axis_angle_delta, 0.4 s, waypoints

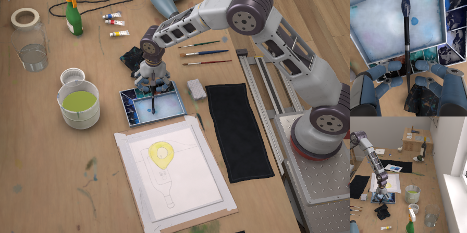R 813 -343 19, 1 1 -100, 99 -14 1, 25, tips 18 -20 131, 18 20 131, -18 20 131, -18 -20 131. Camera 1007 656 1355, -16 -53 -83, -98 20 6

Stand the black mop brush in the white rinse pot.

position: -0.1 0.0 -1.1; rotation: -0.65 0.31 -0.70 0.7; gripper: 2.5; thumb: 0.0 0.0 0.0; index: 0.0 0.0 0.0; middle: 0.0 0.0 0.0; ring: 0.0 0.0 0.0
